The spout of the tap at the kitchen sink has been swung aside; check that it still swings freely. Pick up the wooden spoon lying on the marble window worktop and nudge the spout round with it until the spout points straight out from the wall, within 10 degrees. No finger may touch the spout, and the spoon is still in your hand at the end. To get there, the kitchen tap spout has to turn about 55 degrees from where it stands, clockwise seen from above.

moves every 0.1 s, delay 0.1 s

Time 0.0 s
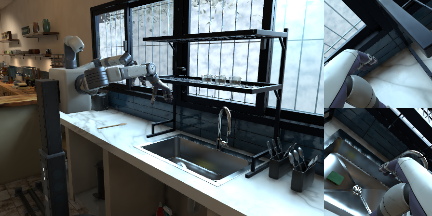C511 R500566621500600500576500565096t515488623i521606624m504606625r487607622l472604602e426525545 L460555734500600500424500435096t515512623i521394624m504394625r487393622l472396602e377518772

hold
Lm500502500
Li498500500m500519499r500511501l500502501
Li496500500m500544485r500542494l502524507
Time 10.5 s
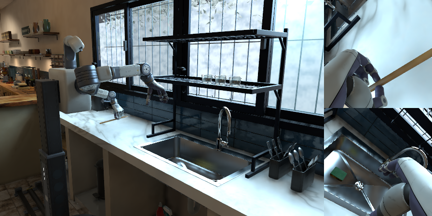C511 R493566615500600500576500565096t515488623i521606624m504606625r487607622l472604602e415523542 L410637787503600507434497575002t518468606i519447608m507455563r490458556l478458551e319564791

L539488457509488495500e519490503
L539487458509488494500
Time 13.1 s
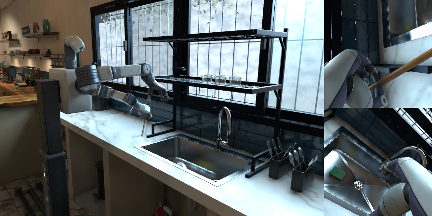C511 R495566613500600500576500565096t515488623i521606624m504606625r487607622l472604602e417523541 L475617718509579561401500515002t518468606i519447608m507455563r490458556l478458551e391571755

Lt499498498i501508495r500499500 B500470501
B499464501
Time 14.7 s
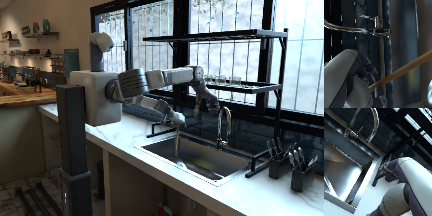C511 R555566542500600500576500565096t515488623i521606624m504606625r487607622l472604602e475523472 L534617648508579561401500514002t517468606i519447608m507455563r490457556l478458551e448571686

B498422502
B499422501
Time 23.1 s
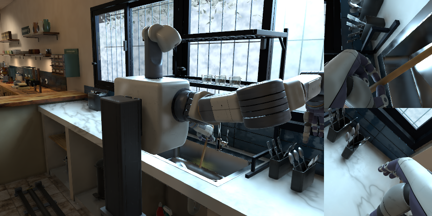C511 R630566456500600500575500566096t515488623i521606624m504606625r487607622l472604602e554523381 L566616586529579554412500547002t520468607i519447608m507455563r490457556l478458551e470567627

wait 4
Lt498498497
hold
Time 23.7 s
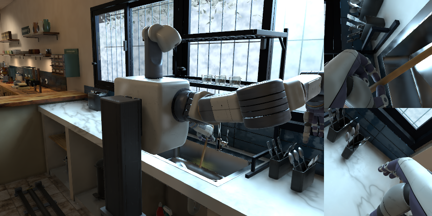C511 R630566455500600500575500566096t515488623i521606624m504606625r487607622l472604602e554523381 L566616586529579554412500547002t520468607i519447608m507455563r490457556l478458551e470567627

hold
hold
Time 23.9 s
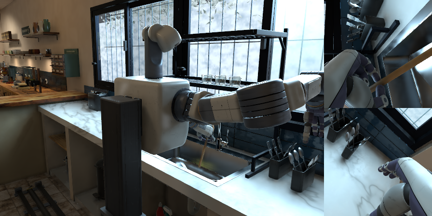C511 R630566455500600500575500566096t515488623i521606624m504606625r487607622l472604602e554523381 L566616586529579554412500547002t519468606i519447608m507455563r490457556l478458551e470567627

hold
hold
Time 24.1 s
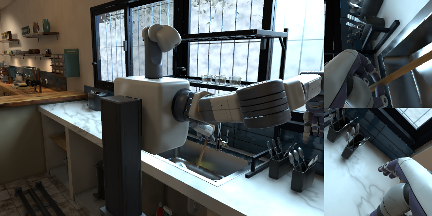C511 R630566455500600500575500566096t515488623i521606624m504606625r487607622l472604602e554523381 L566616586529579554412500547002t519468606i519447608m507455563r490457556l478458551e470567627

Lt498498499i502508494
hold
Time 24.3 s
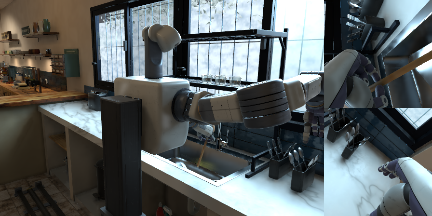C511 R630566455500600500575500566096t515488623i521606624m504606625r487607622l472604602e554523381 L566616586529579554412500547002t519468606i519447608m507455563r490457556l478458551e470567627

hold
hold
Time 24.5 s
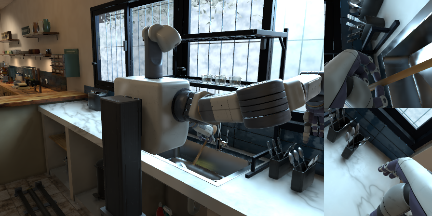C511 R630566455500600500575500566096t515488623i521606624m504606625r487607622l472604602e554523381 L566616586529579554412500547002t518468606i521447608m507455563r490457556l478458551e470567627

hold
hold
hold
hold
hold
hold
hold
hold
hold
hold
hold
hold
Lt500498499
hold
hold
hold
hold
hold
hold
hold
hold
hold
Lt501498498
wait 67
Lt501497498i499508495
hold
hold
hold
hold
hold
hold
Lt498498498i502507495
hold
hold
hold
hold
hold
hold
hold
hold
hold
hold
hold
hold
hold
hold
hold
hold
hold
hold
hold
hold
hold
hold
hold
hold
hold
hold
hold
hold
hold
hold
hold
hold
hold
hold
hold
hold
hold
hold
hold
hold
done
